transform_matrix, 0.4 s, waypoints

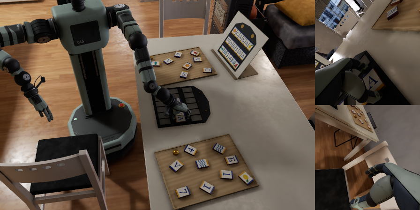R 427 -303 131, 0 0 -100, 94 34 0, 66, tips 13 0 105, 20 79 105, 5 79 105, -8 34 56. L 620 338 22, 3 1 -100, -24 -97 -1, 52, tips 12 -7 104, 20 -72 105, 5 -72 105, -9 -36 47. Base. Camera 1476 -164 1170, -63 27 -73, 39 92 0
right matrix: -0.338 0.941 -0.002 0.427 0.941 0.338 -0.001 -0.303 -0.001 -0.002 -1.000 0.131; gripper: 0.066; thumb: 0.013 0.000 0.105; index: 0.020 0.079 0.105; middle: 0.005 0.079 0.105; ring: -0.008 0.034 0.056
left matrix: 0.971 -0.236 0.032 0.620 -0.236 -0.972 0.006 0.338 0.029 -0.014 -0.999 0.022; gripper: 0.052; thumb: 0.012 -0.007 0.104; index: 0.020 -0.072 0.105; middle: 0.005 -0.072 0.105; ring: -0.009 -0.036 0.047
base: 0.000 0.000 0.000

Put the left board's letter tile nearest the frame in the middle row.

right matrix: -0.336 0.942 -0.002 0.427 0.942 0.336 -0.003 -0.302 -0.002 -0.003 -1.000 0.131; gripper: 0.067; index: 0.020 0.080 0.105
left gripper: 0.057; thumb: 0.012 -0.004 0.104; index: 0.020 -0.075 0.106; middle: 0.006 -0.075 0.105; ring: -0.009 -0.035 0.047
